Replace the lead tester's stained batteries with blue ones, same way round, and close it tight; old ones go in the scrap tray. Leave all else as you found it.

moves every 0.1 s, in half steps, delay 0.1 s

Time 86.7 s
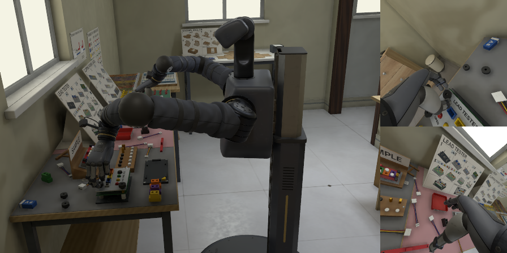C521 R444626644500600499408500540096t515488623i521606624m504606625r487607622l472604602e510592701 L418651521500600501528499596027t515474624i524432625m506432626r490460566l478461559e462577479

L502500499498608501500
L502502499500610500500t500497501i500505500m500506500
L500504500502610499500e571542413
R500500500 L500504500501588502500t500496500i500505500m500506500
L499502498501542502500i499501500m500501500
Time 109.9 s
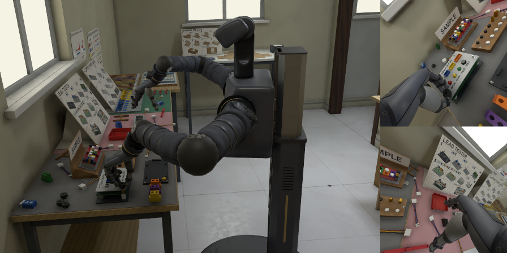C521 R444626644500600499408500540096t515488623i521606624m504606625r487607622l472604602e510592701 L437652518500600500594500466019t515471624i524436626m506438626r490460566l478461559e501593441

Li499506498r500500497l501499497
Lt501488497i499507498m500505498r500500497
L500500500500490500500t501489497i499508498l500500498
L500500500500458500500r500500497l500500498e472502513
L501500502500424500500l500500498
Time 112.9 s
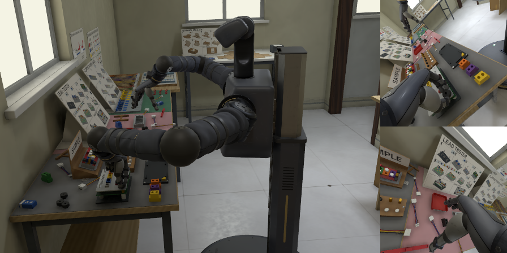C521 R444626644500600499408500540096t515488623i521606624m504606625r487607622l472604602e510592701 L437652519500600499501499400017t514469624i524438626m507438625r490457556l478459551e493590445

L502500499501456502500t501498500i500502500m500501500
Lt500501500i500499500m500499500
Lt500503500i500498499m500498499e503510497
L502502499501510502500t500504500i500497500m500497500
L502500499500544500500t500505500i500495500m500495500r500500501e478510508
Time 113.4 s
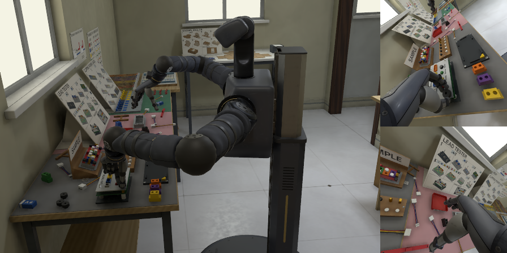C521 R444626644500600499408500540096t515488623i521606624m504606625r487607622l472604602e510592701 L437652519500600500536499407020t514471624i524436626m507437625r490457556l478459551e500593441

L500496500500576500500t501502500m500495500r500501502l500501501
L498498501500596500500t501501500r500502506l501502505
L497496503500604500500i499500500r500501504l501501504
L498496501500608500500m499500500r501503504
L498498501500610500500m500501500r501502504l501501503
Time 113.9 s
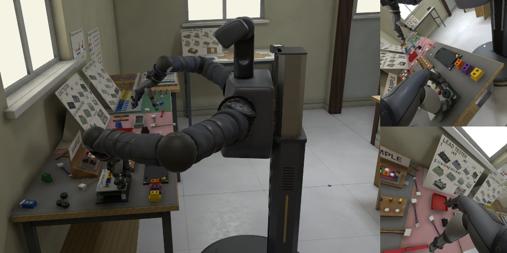C521 R444626644500600499408500540096t515488623i521606624m504606625r487607622l472604602e510592701 L438651518500600500467500405029t514475624i524431626m507431625r490459561l478460555e487593448

L500500500500610500500
L500500500499610498500r500500502l500501503e432486569
L500500500497610500500r499499501
L498500501498610501500r499499501
L498500501498610501500r500499501l500500501e463468559
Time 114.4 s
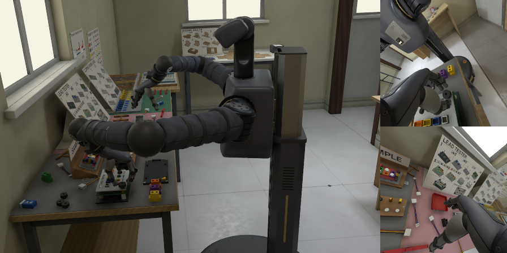C521 R444626644500600500408500540096t515488623i521606624m504606625r487607622l472604602e510592701 L438651519500600501404500470028t514475624i523432626m507432625r491461565l479461558e468591465

L499500498498610501500e475444554
L499498498498610501500r500500501e486444545
L502498499498610501500
L500498500498610501500e502458519
L499500498498610501500e510454510
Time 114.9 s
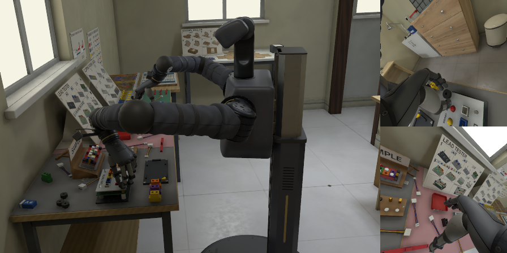C521 R444626644500600499408500540096t515488623i521606624m504606625r487607622l472604602e510593701 L438651519500600500434500575028t514475624i523432626m507432625r490460566l478461559e462581477

L500500500498610501500
L502500499500610500500
L500498500500610500500
L500500500500608500500
L500500500500608500500
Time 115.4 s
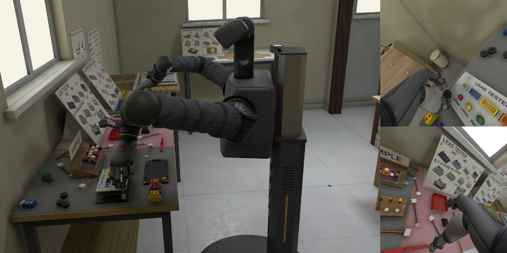C521 R444626644500600499408500540096t515488623i521606624m504606625r487607622l472604602e510593701 L437651519500600500532500595028t514475624i523432626m507432625r490460566l478461560e468575472

L502502499500610500500t501499500i500503500m500502500e570536412
L502502499500610500500t501495500i500506500m500505500
L502504499501608502500i500507500m500505500
L500504500501574502500t500496500m500505500
Lt500499500i500502499e530532473
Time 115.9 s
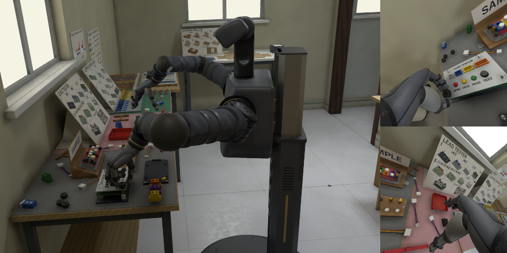C521 R444626644500600499408500540096t515488623i521606624m504606625r487607622l472604602e510592701 L438651519500600499598500520021t515471624i524436626m507436625r490460566l478461560e487584449

Lt500497499i499505498m500501499r500500499
Lt500492498i499506498m500502498r500500497l501499498
L502500499
Lr500500497l501499497
Lt501494498r500500497
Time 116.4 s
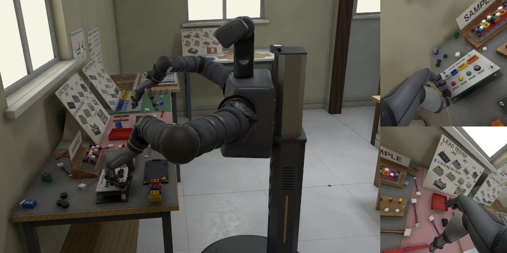C521 R444626644500600499408500540096t515488623i521606624m504606625r487607622l472604602e510592701 L438652519500600500600500508018t515470624i524437626m506437625r490460564l479461558e491588446

Lr500500497l500500498
L499500498500486500500r500500497l500500498
L499500498500444500500e445492537
L500500500500408500500r500499497l500499498
L500500503500394500500e406464587
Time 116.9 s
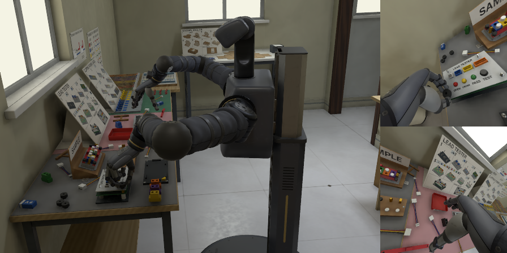C521 R444626644500600500408500540096t515488623i521606624m504606625r487607622l472604602e510592701 L438652518500600500593500536018t515470624i524437626m507438624r490460560l479460554e486587449

L500500500500390500500t502492498i499506498r500499498l500499498
L500500500499388498500t503490498i499506498m500502500r500499498l500499498e432476584
L500500500499388498500i499507498e448466579
L499498498499390498500r500499499e464472563
L499500498499390498500t504489497r499499499e475478552
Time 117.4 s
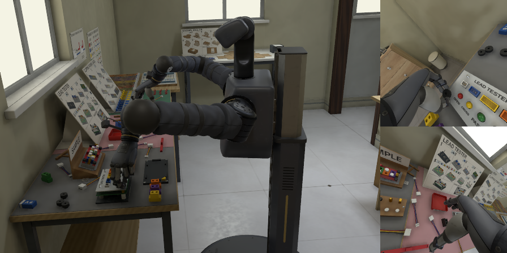C521 R444626644500600499408500540096t515488623i521606624m504606625r487607622l472604602e510592701 L438652519500600500517500599017t514470624i524438625m507439624r490458556l478458551e466579471

L499500498500388500500r499498499e482486538
L499500498500388500500
L499500498500388500500
L497500497500388500500e504512486
L497500497503388500500
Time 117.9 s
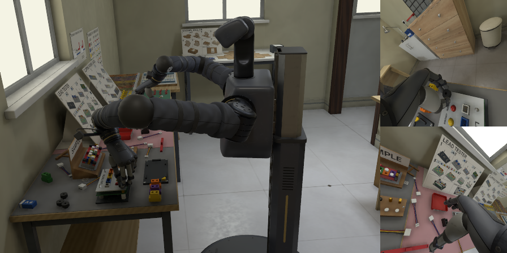C521 R444626644500600499408500540096t515488623i521606624m504606625r487607622l472604602e510592701 L438652519500600499431500572017t514470624i524438625m507439625r490457556l478458551e462578478

L499500498501388502500
L499500496501390502500
L499500496503390500500t505489497m499502499
L500500497503388500500
L500500497501388502500
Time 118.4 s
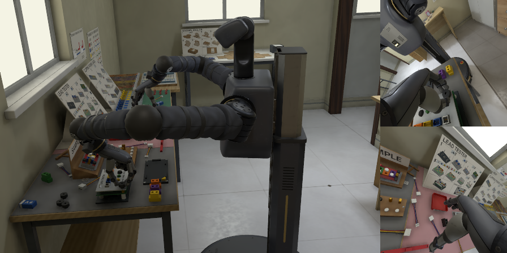C521 R444626644500600499408500540096t515488623i521606624m504606625r487607622l472604602e510592701 L438652519500600499406500467017t514470624i524438625m506438624r490457556l478458551e468582467

L500500497501388502500e572528423
L500500497503388500500
L502500496503388500500t506489498
L502500496501390502500
L502500499501400502500
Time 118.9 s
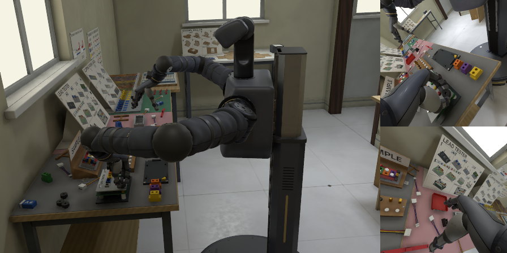C521 R444626644500600499408500540096t515488623i521606624m504606625r487607622l472604602e510593701 L437652519500600499481499402017t514469624i524437626m506438624r490457556l478458551e487588449

L502500499501410502500t506491497
L503500500501438502500t503496499i499504499m500501500
L503500500501474502500t499500500i500501500m500499500e520520489
Lt499502500i500498500m500498500
Lt500502500i500497500m500497500
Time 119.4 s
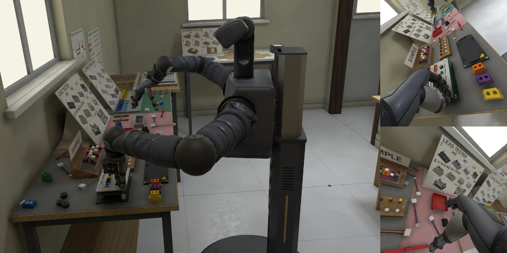C521 R444626644500600499408500540096t515488623i521606624m504606625r487607622l472604602e510592701 L438652519500600500536499407019t514470624i524436626m506437625r490457556l478458551e500593441

L500500500501526502500t501504500i500496500m500496500e490504503
L499498498500564500500
L497498500500588500500t500502500i500497500r500501501l500501501
L498496501500600500500r500501502
L501496502500606500500r500500503l500500502
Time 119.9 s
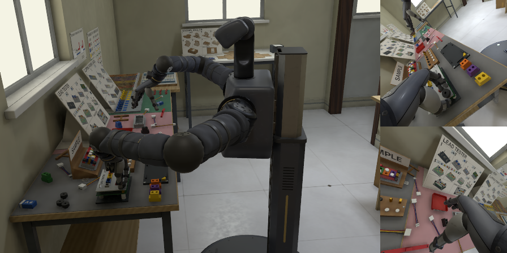C521 R444626644500600499408500540096t515488623i521606624m504606625r487607622l472604602e510593701 L438651518500600500487500401027t514474624i524432626m506433625r490457556l478459552e493593444

L500498503500610500500t501500500m500499500r500501504l501503503
L498500501500610500500i500501499r501503504l501502505
L499500498500610500500r500503504l501500503e428484570
L499500498497610500500m501500501r500502503l501500503
L500500500498610501500t500501500r500500502
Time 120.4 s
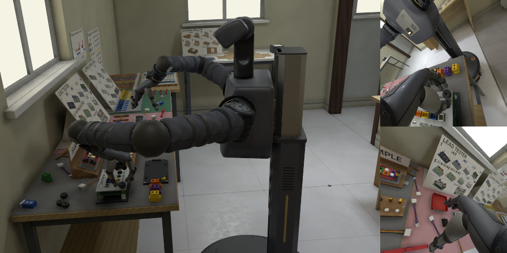C521 R444626644500600500408500540096t515488623i521606624m504606625r487607622l472604602e510592701 L438651519500600501408500461027t515474624i524432625m506432625r490461562l478461557e472590460

L500502500498610501500r500500502l500500502
L499500498498610501500l500500502e468470555
L499500498497610503500r500500502e478450552
L500498500497612503500r500499501e490444542
L502500499498612501500r500499501e497458525
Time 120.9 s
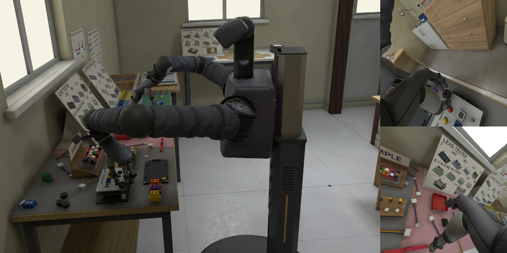C521 R444626644500600499408500540096t515488623i521606624m504606625r487607622l472604602e510592701 L438651519500600501420500560028t515475624i524432625m507432626r490461565l479461560e463583475

L500500497500610500500
L499500498500608500500
L500500500498608501500e519484479
L501500502498610501500
L501498502500610500500
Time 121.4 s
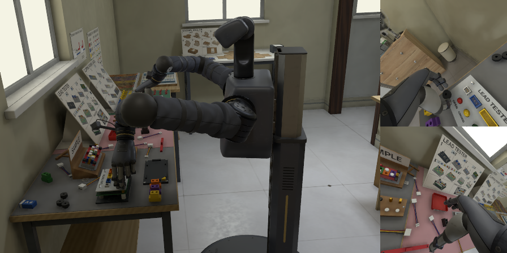C521 R444626644500600499408500540096t515488623i521606624m504606625r487607622l472604602e510592701 L437651518500600500501500600028t515475624i524432625m507432626r490460566l479461560e465576475

L500500500500608500500
L500502497500608500500
L502502499500610500500t500496500i500504500m500506499
L502502499500610500500
L500502500501594502500t500496501m500505500
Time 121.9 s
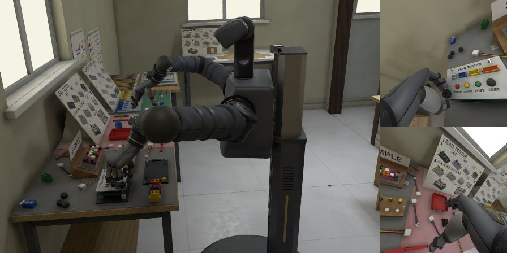C521 R444626644500600499408500540096t515488623i521606624m504606625r487607622l472604602e510592701 L438651519501600500587500549027t515474624i524433625m507433625r490460566l479461560e480580456

L499502498501552502500t500496500i500504500m500503500e553540457
Lt500496500m500499500
Lt500497499i499501500m500501499l500500499
Lt501492498i499502499m499503499r500500497l501500498
Ll501500497
